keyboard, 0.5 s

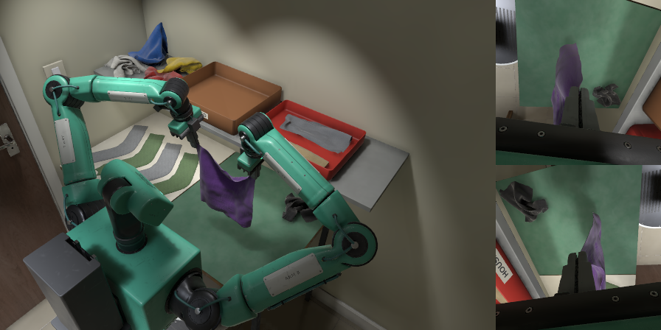R 47 770 843, 4 97 24, -61 21 -77, 2. L -154 773 993, 21 97 11, 57 -21 80, 2. Base. Camera 1960, 2 66 75, 100 -3 0

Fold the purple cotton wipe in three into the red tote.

R> d10 f10 s8 i1 l1 x2 L> f11 i1 l1 x2
